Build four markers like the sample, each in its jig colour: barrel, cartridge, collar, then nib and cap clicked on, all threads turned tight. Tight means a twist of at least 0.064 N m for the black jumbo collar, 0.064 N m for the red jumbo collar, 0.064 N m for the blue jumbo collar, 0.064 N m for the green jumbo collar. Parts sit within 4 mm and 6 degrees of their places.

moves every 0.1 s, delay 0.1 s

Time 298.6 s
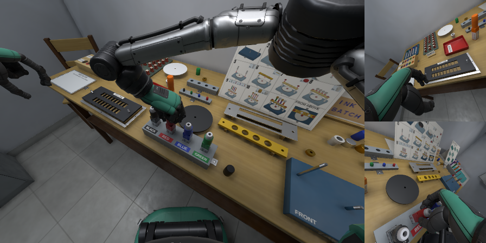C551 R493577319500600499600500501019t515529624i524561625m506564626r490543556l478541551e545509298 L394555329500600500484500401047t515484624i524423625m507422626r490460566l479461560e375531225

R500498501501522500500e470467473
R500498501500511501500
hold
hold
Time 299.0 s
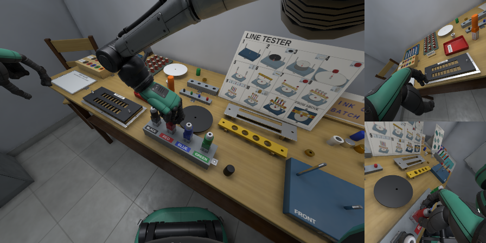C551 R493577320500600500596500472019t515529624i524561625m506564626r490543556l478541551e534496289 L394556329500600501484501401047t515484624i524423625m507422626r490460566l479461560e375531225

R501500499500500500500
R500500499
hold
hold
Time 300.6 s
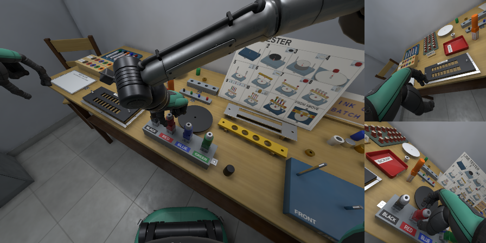C551 R492577320500600500540500591036t515521625i524572626m506573626r490541561l479539555e560499295 L394556329500600500484500401047t515484624i524423625m507422626r490460566l479461560e375531225

R501500500499449501500m501500500r500498504l500500502
R501500500499449501500e549509491
R501500500500449501500l500500502
R501500500500452502500r500501501e539512489
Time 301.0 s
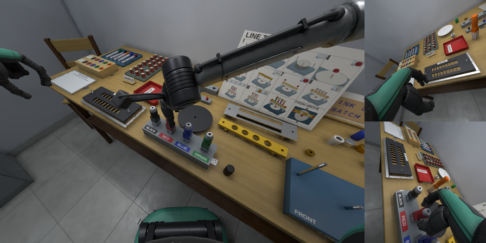C551 R493577319501600499465501594036t515521625i524572626m507573625r490539564l478539557e580500292 L394555329500600500484500401047t515484624i524423625m507422626r490460566l479461560e375531225

R501500500500455502500r500501501l500500502
R501500501500458501500r500501501
R501500501499460501500
R501500502499462501500
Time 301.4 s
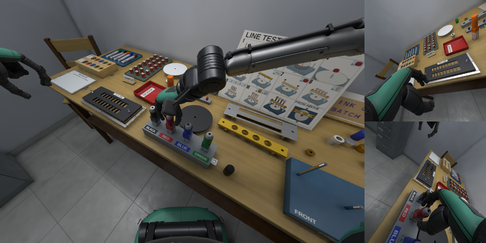C551 R493577319501600500414500552036t515521625i524572626m507573625r490540566l478539559e593505289 L394555329500600501484500401047t515484624i524423625m507422626r490460566l479461560e375531225

R501500502500461501500
R501500501500460501500
R500500501500457501500
R500501501500452500500
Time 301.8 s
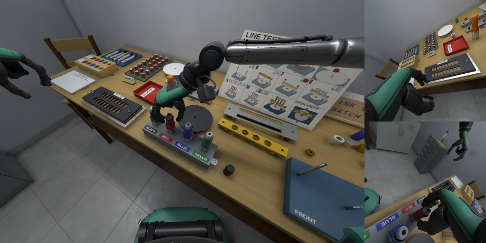C551 R493577319500600500400500495036t515521625i524572626m507573625r490540566l478539560e595518292 L394555329500600500484500401047t515484624i524423625m507422626r490460566l479461560e375531225

R500501500500449500500e467520518
R500500500500448501500
R500500500500448501500e456508515
R500501500501448500500
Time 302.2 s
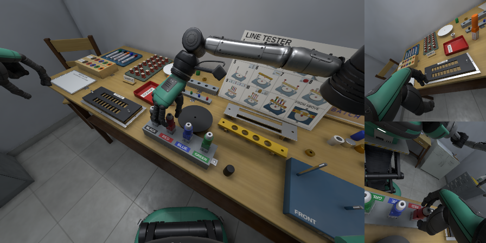C551 R493577319499600499431499428036t515521625i524572626m507573625r490540566l478539560e583528299 L394556329500600500484500401047t515484624i524423625m507422626r490460566l479461560e375531225

R500500501501454499500
R500500501501464499500e465498505
R500500500501477499500
R501500500501490499500
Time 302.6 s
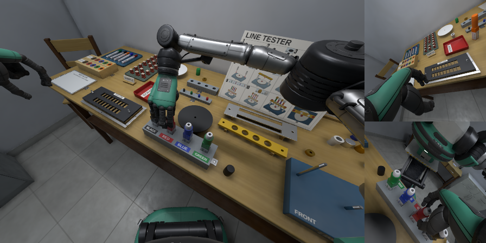C551 R493577319499600499481499402036t515521625i524572626m507573625r490540566l478539560e565529303 L394556329500600500484500401047t515484624i524423625m507422626r490460566l479461560e375531225

hold
hold
hold
R499500500500500500500
hold
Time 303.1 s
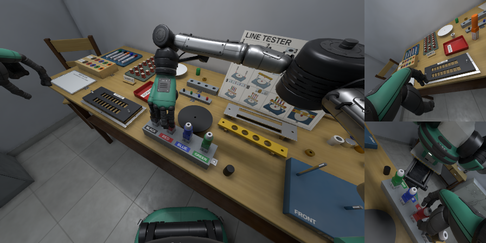C551 R494577320500600500489500401036t515521625i524572626m507573625r490540566l478539560e563529303 L394556329500600500484500401047t515484624i524423625m507422626r490460566l479461560e375531225

hold
R500499499t500506500i499494500m500495500
R499499499
Rt500506500i500494500m500495500
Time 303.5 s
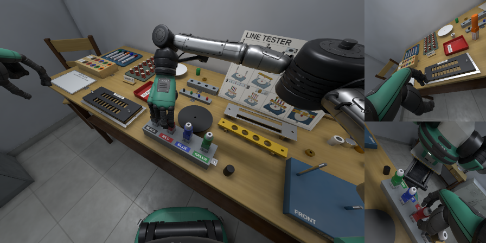C551 R493577319500600500489500401031t515524625i524569626m507570625r490540566l478539560e562529303 L394556329500600500484500401047t515484624i524423625m507422626r490460566l479461560e375531225

Rt500505500i500494500m500495500
R500500500500503500500t500505500i500494500m500495500
R500500500500509500500t500500499i500496500m500495500
R500500500500526500500t500504499i500497499m499498499e523499498
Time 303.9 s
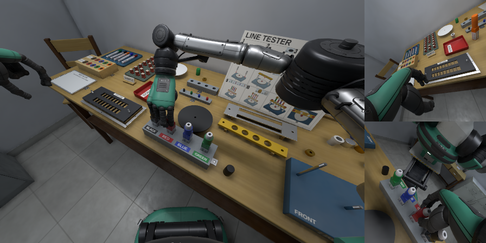C551 R493577319500600500486500401022t515528625i524564626m507565626r490540566l478539560e563529303 L394556329500600500484500401047t515484624i524423625m507422626r490460566l479461560e375531225

R501500500500543499500t501511497i499495498m499497498r500500498l501500498
R501500500500550500500t502517495i499494497m499495497r500500497e548496490
R501499499500552500500t502517495i499493497l501501497
R500499499500552500500i499492498m500493498r500500497
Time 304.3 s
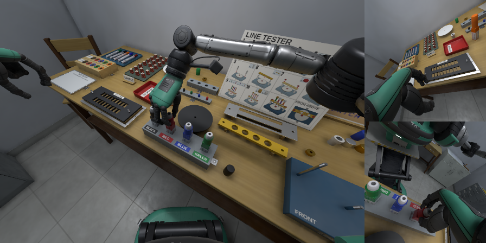C551 R493577319501600500431501427019t515530624i524563625m506565625r490540564l479539558e577528300 L394555329500600500484500401047t515484624i524423625m507422626r490460566l479461560e375531225

R500499499500552500500t502514496r500500497l501500498e538483482
R500499499500551501500l500500498
R500499499501549501500r500500497l500500498e519466483
R500499499500544500500e508458486
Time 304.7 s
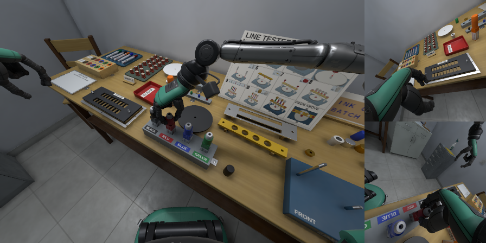C551 R493577319501600500400501496019t515530624i525563626m506565625r491540561l479540555e593521294 L394556329500600500484500401047t515484624i524423625m507422626r490460566l479461560e375531225

R500498500500539500500m500493497r500500497l500501498
R499499499500537500500
R499500499500538500500e494488499
R499500500500538500500t503515496i498492497r499501499l500501498e493508507
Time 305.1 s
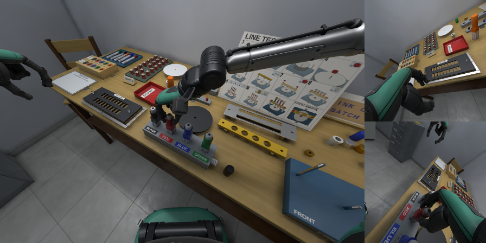C551 R493578319500600500414500552019t515530624i525563626m506565625r491540558l479541553e593506289 L394556329500600500484500401047t515484624i524423625m507422626r490460566l479461560e375531225

R500500501500541500500
R499499501500547499500
R499499500500551499500r500501499
R499499501500552499500
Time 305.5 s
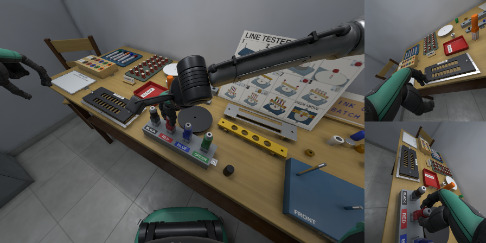C551 R492577319500600499463500593019t515529624i524563625m506564625r490541557l478542551e586506292 L394556329500600500484500401047t515484624i524423625m507422626r490460566l479461560e375531225

R499499501500552499500e449494511
R500499501500552498500r500502499
R500499500500552498500e450498505
R500500500500552499500e455499502
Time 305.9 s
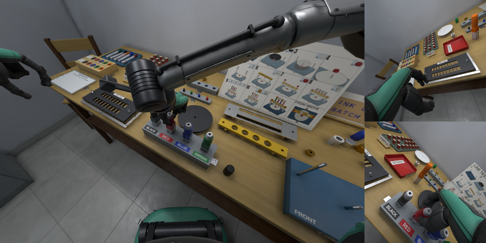C551 R492577320499600500538500592019t515529624i524563625m506564625r490543556l478542551e567504297 L394556329500600500484500401047t515484624i524423625m507422626r490460566l479461560e375531225

R500500500500552499500
R501500499499552499500e464509501
R501500499499547499500
R500499500500537499500e486521505
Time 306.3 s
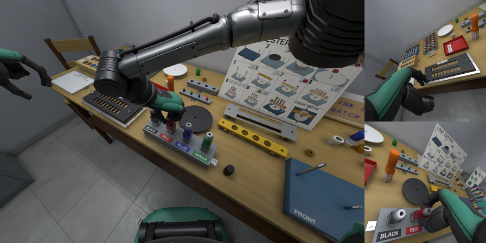C551 R493577319500600500592500540019t515529624i524563625m506564625r490543556l478542551e550505298 L394556329500600500484500401047t515484624i524423625m507422626r490460566l479461560e375531225

R500499500500529500500
R501501499499526500500e486492495 Le499500500
R501501498499526499500e472458477
R501499500501527499500e463452468
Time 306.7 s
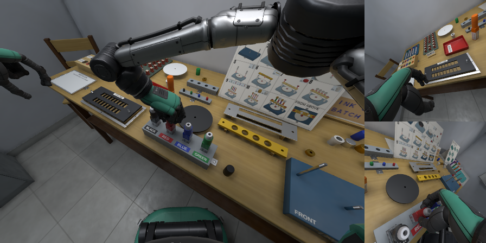C551 R493577319500600499600500496019t515529624i524563625m506564625r490543556l478542551e544509298 L394556329500600500484500401047t515484624i524423625m507422626r490460566l479461560e375531225

R501498501501521500500e472469474
R501498501500510501500
hold
hold
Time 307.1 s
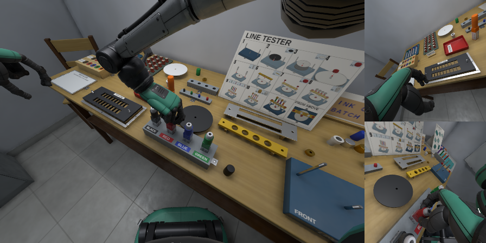C551 R493577320500600500596500472019t515529624i524563625m506564625r490543556l478542551e533495288 L394556329500600500484500401047t515484624i524423625m507422626r490460566l479461560e375531225

hold
hold
hold
R500499499
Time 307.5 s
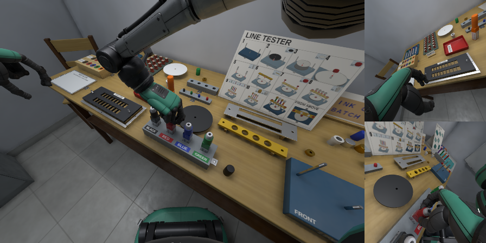C551 R493577319500600500596500473019t515529624i524563625m506564625r490543556l478542551e534496288 L394556329500600500484500401047t515484624i524423625m507422626r490460566l479461560e375531225

hold
hold
R500499499500497500500t501511497i499494498m500495498
R500499499500491500500t500504499i499498499m500498499e505499501
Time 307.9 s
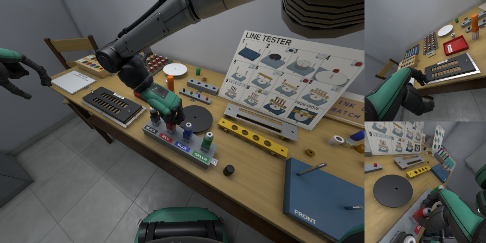C551 R493577319500600500596500473019t515529624i524563625m506564625r490543556l478542551e533495288 L394556329500600500484500401047t515484624i524423625m507422626r490460566l479461560e375531225

R500500500500474500500t500499500i500501500m500501500e515504508
R500500500499457500500t500499500i500501500m500501500e527510515
R499500500500450500500t500498500i500502500m500502500e536515518
R499499500501449501500t500498500i500502500m500503500e535510513
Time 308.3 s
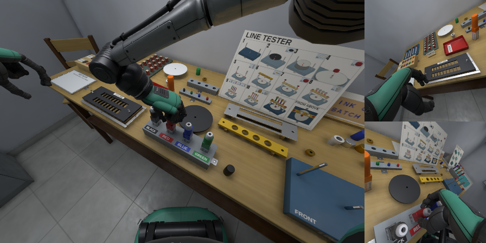C551 R493577319500600499598500519023t516527624i524564625m506566625r490543556l478542551e540497291 L394556329500600500484500401047t515484624i524423625m507422626r490460566l479461560e375531225

R499500499500449501500t500495500i500506500m500506500r500499501l500499501e535501506
R499500499500449501500t500495500i500506500m500505500r500499502l500500503
R499500500500449501500r500498506l500499503
R500499500500449501500r500499504l501498506
